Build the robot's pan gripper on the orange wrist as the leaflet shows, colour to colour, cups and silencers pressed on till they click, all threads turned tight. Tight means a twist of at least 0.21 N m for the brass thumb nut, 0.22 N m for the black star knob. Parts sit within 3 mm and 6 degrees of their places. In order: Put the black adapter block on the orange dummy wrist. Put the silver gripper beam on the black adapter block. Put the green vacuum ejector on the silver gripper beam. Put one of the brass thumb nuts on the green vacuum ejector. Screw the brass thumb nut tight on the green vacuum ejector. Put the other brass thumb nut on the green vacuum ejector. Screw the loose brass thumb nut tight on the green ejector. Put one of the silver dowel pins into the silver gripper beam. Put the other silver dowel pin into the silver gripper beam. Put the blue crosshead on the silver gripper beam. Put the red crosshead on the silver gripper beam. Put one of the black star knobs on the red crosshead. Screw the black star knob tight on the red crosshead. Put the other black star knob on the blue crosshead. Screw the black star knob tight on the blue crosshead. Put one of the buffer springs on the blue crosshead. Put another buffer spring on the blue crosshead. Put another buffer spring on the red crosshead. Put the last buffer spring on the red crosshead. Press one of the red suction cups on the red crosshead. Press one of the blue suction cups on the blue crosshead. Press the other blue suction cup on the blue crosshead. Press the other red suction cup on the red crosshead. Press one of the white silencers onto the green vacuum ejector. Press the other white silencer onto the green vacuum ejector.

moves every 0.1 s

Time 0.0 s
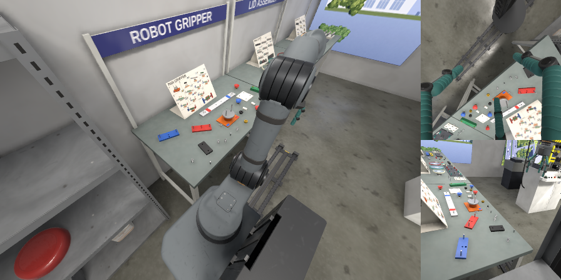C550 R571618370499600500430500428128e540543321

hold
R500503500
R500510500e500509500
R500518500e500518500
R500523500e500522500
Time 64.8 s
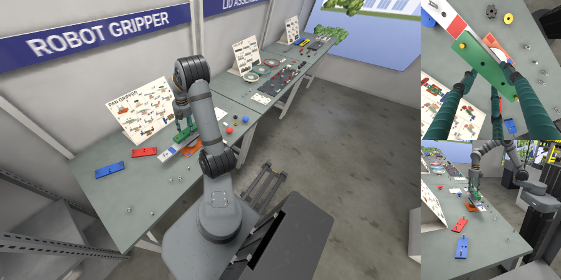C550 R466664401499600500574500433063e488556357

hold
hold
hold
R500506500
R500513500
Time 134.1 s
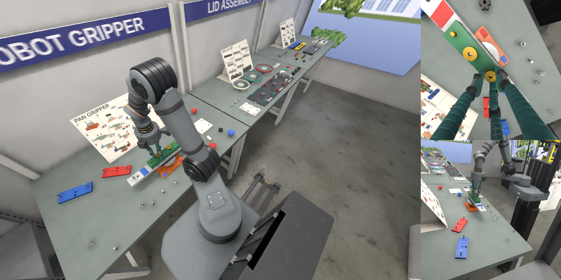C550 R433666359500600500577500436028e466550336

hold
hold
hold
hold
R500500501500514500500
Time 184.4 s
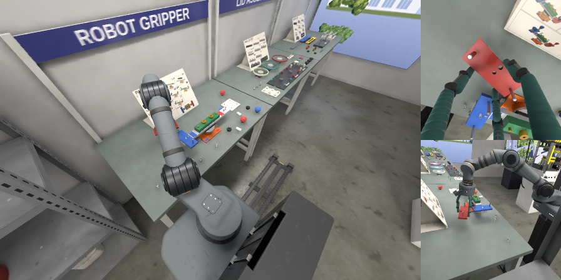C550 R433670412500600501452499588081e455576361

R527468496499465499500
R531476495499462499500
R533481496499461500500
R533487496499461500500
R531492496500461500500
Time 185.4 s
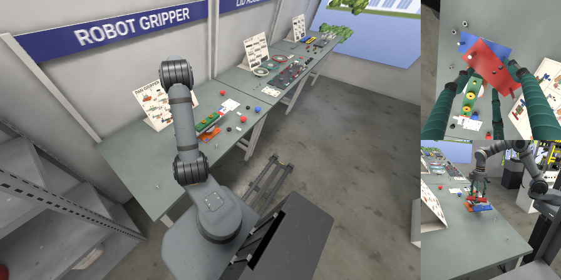C550 R466658408500600500408500461081e476558355

R525500495500467499500
R520500497500474499500
R514500499499483500500
R507500499499492500500
R502499499
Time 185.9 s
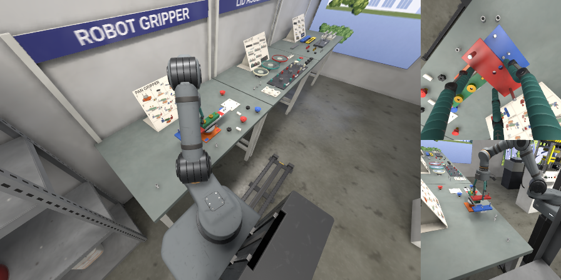C550 R476658406500600500432500427081e482556355

hold
hold
B500499500
B501493500
B501483500
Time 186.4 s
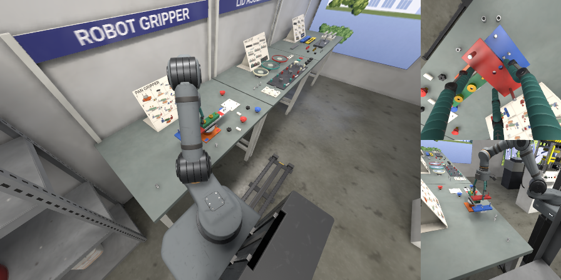C550 R476658406500600500432500427081e483556356

B500470499
B501459499
B502450499
B502442499
B502438499
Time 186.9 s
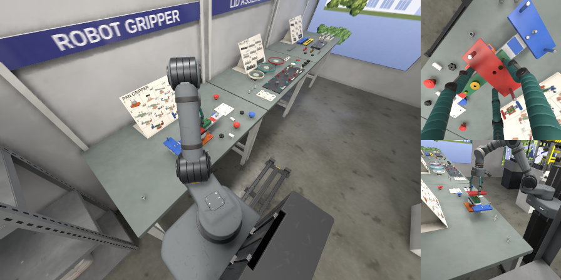C550 R476658406500600500432500427081e485556358

B501436499
B501437499
B502441499
B502447499
B502455500
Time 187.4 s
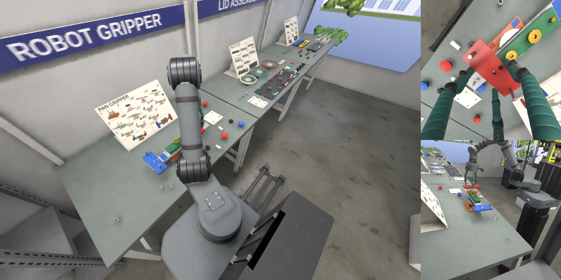C550 R476658406500600500432500427081e482556355

B501464500
B500476499
B501488499
hold
hold
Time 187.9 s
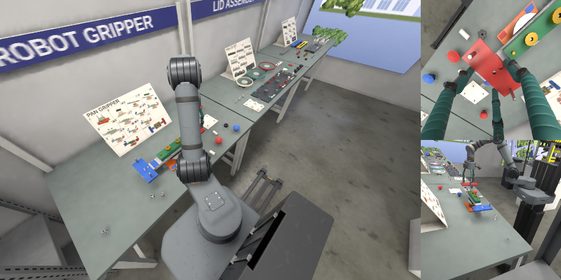C550 R475658406500600500432499427081e482556354

hold
hold
hold
hold
hold
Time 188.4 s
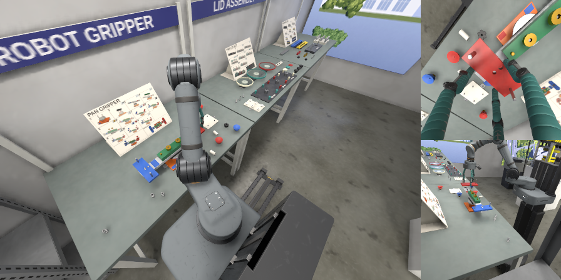C550 R476658406500600500432500427081e482556355

hold
R501499501
R505499510
R510499520
R514499527
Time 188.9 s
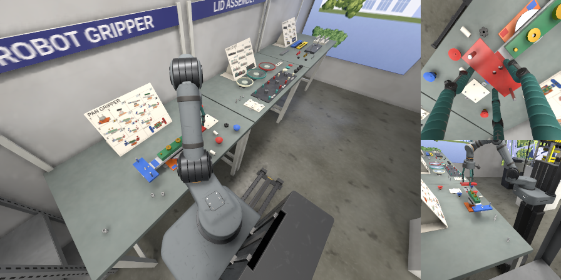C550 R478658411500600499432500427081e484558359

R516499529
R514499526501499501500
R510499520
R507498514
R505498508
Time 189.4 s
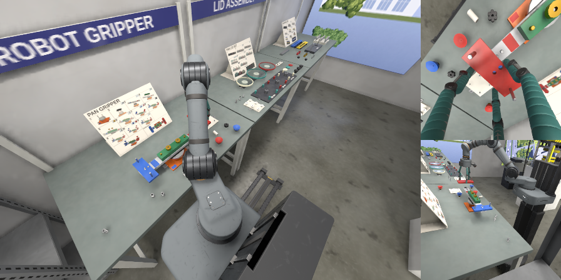C550 R484658422499600500432499426081e489565368

R503499504
hold
hold
hold
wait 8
R499499499
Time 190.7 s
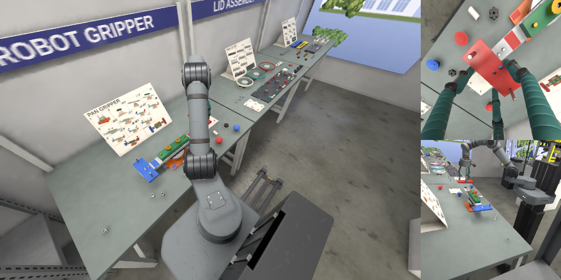C550 R485658424499600500432500426081e489565368

hold
hold
hold
R498506492
R495514484
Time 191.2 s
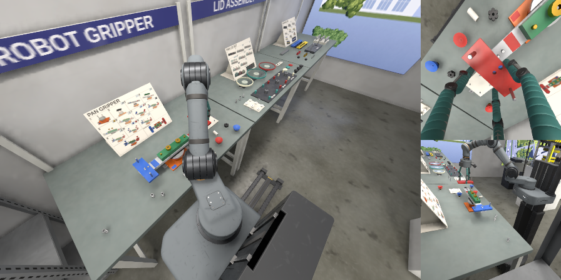C550 R484659423499600500433500426081e489565367

R492516480
R492515482500499499500
R496513489
R499509496499500500500
R501506499
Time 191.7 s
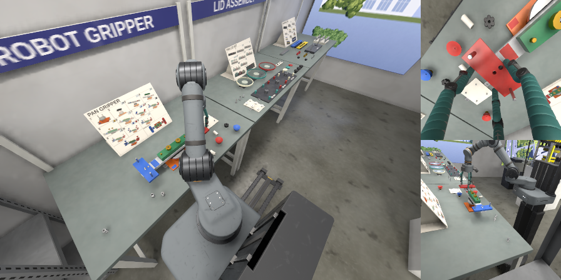C550 R482667415500600500433500426081e486563365

R501505500
R500504499
R499504499
hold
R500500500
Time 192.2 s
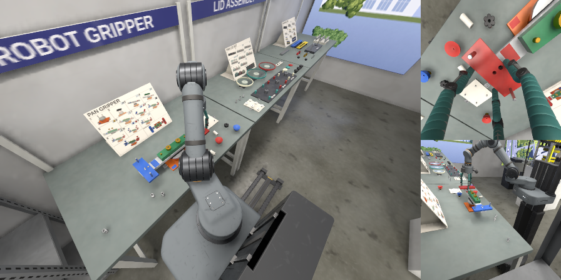C550 R482669415500600500433500426081e486564366

hold
hold
R500504500
R500510500
R500511500
R500507500
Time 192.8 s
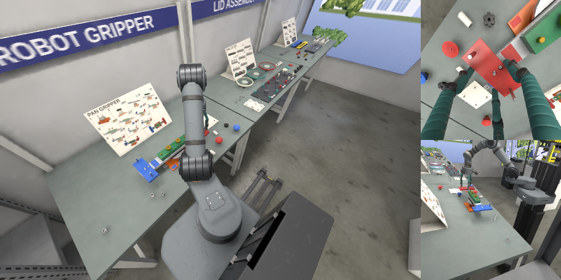C550 R482672416500600500433500426081e486566367

R500503499
hold
hold
R500501500500500500511
hold
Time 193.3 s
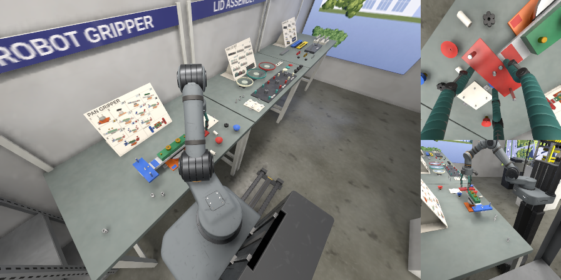C550 R482674416499600500433500426083e486566368

hold
hold
hold
hold
R500486500
R502473501500500500460
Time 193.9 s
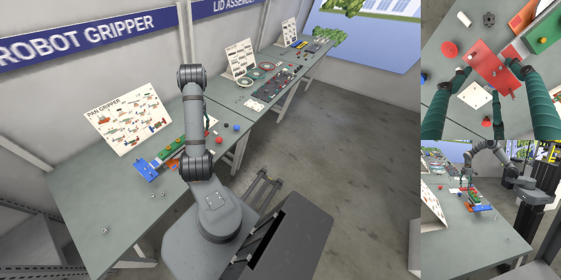C550 R482673415500600500433500426092e486565367

R515473508500498500460
R529481517500497500460
R539494524499496500460
R542506526499496500465
R542515525500496500500
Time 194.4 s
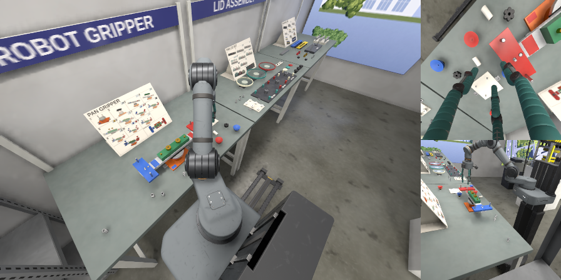C550 R497664425500600499437499422059e496567371

R541520524501496500500
R540524524501496500500
R539525524501496500500
R536524523501496500500
R533522521501496499500
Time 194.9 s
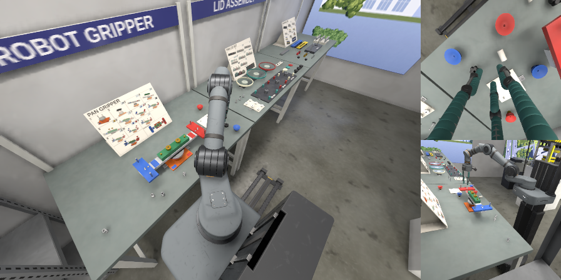C550 R518677438500600499443499418042e512584383

R528519517501497499500
R522515514501498500500
R515510510
R509506507501499500500
R504503504
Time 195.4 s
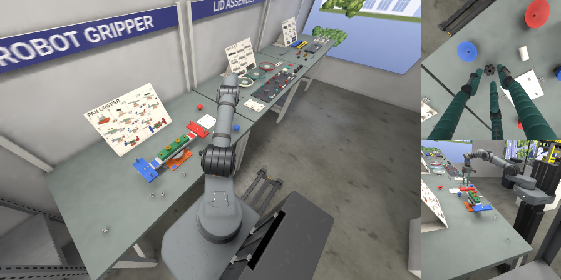C550 R529684444500600499446499416042e520597388

hold
hold
hold
hold
R500509502
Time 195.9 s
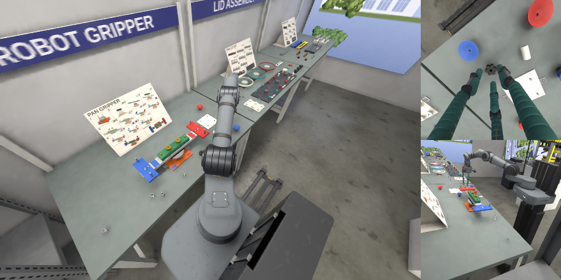C550 R529684445500600500447500415042e520598388

R499518503
R499520503
R500518502
R501516500
R501513500
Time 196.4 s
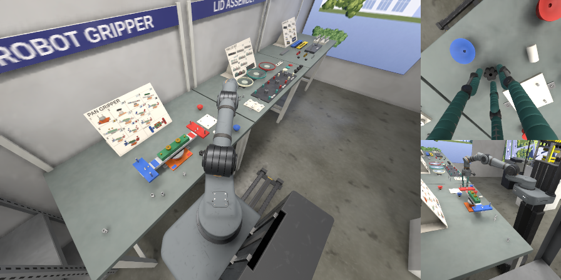C550 R529694445500600500447500415042e520605389

R500507501
hold
R500500500
R500500500500500500476
hold
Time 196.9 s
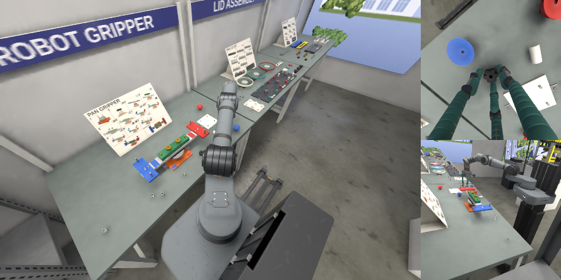C550 R529696446500600500447500416041e521606390

hold
hold
hold
hold
hold
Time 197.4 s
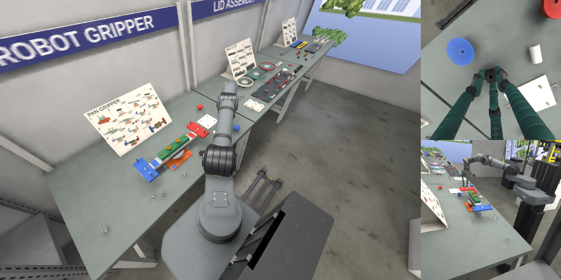C550 R529696446500600500447500415029e520606390

hold
R497488498500499500500
R492477495500495500500
R481472488500485500500
R471473481499475500500
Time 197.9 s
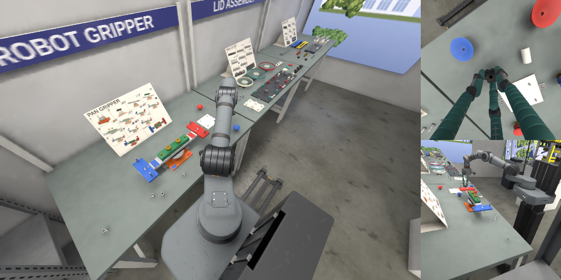C550 R526689444500600500452500412029e517595387

R465473478499470500500
R463474477499469500500
R463475477499469500500
R463475477499469500500
R462474477499469500500
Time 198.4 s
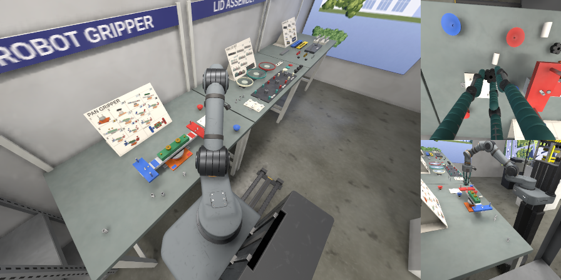C550 R505673431500600501513501401028e505573378

R463475478498470499500
R463478478498469500500
R463482477499469500500
R466488479499472500500
R470494482499475500500
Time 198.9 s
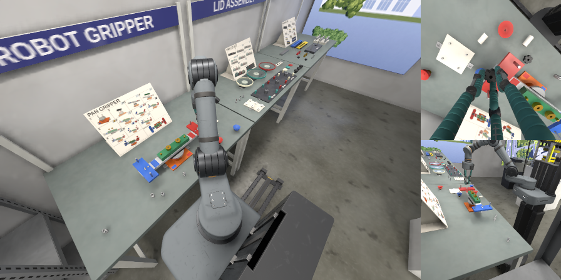C550 R486663419500600501564501423028e494562367

R476499486499480500500
R481501489499484500500
R487501492499489500500
R491500495500493501500
hold
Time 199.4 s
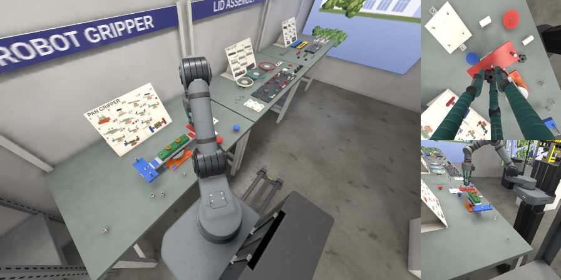C550 R476663413500600500583500444028e489560364

hold
R500501500500500500500
hold
hold
R500499500
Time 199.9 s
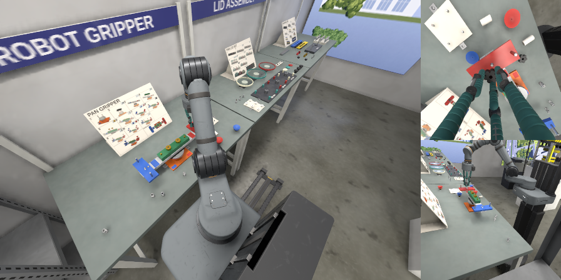C550 R476663413500600500583500444028e489559364

hold
hold
hold
R507504500
R513507501
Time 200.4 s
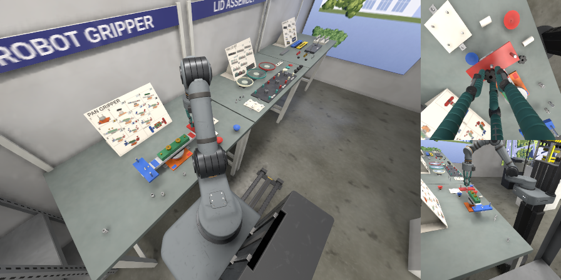C550 R478664413500600500583500444028e490560364

R511508501
R505508500
R501507500
R500506500
R500505500
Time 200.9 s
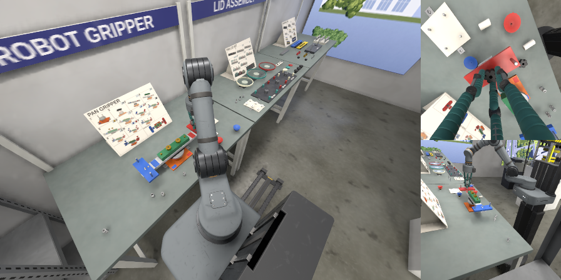C550 R480667413500600500583500444028e491561366

R501505500
R500503500
hold
hold
R500501500500524500500
R500501500500547500500
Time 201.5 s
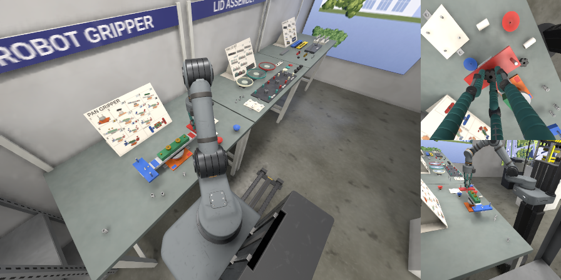C550 R480668413500600500574500433028e490561366

R500501500500555500500
R500501500500557500500e492502498
R500501500500556500500
R500501500500556500500
R500501500500556501500
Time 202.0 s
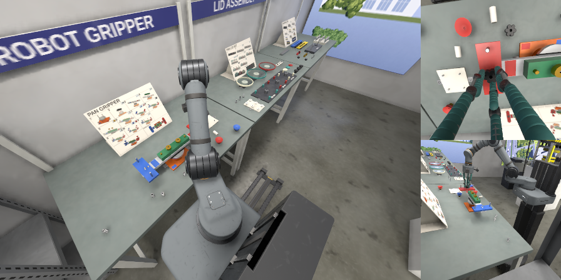C550 R480668413500600500479500402028e487562365

R500501500500556500500
R500501500500556500500
R500501500500556501500
R500501500500556500500
R500501500500556500500
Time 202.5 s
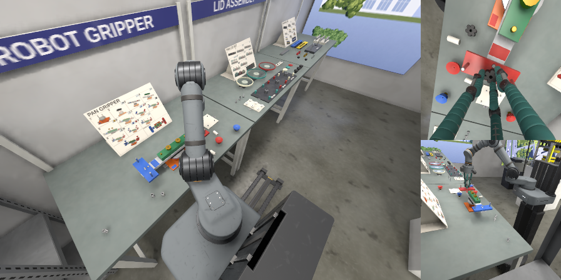C550 R480668413500600500408500461028e485563364

R501501500500556501500
R501501500500555500500
R500501500500556500500
R500501500501556500500
R500501500500556500500
